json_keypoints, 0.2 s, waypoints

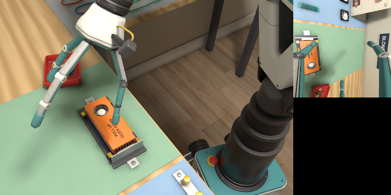R 532 13 175, 52 24 -82, 84 -28 46, 175, tips 0 -97 200, 83 48 200, -84 48 199. Camera 488 399 630, -18 -61 -77, -96 27 0
{"arm": {"points": [469.2, -15.9, 273.0, 449.7, 40.4, 130.3, 614.1, -14.6, 219.3], "thumb": [0.0, -96.6, 199.6], "index": [83.5, 48.3, 199.7], "middle": [-83.8, 48.5, 199.5]}}

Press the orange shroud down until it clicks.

{"done": true}
